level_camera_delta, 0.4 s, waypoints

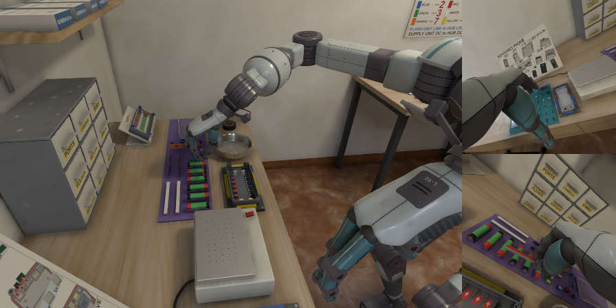R -98 538 791, -9 100 4, -99 -9 -14, 0, tips 21 48 153, 33 67 155, 9 67 154. L 193 351 244, 0 100 0, 95 0 31, 119, tips 22 14 152, 30 -130 154, 6 -130 154. Base. Camera 621, 0 56 83, 100 0 0

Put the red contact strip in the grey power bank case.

R590502436506498499500t501507498i499496499m500497498 L500500500500500500500 B500500500
